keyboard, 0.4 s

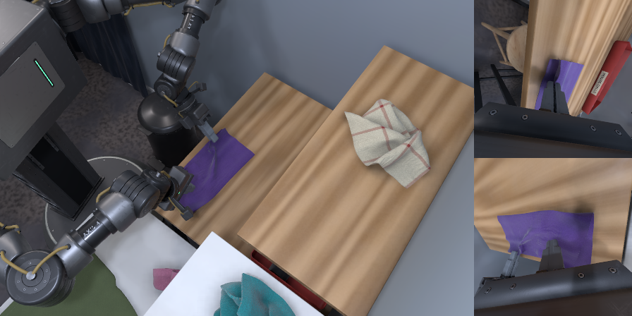R -161 1005 439, 31 86 40, -53 50 -69, 0. L -102 1017 609, 52 75 -40, 60 -66 -46, 2. Base. Camera 1842, -2 88 47, 100 3 0

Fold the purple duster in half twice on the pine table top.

R> a28 f4 w24 z2 L> a1 f6 z2
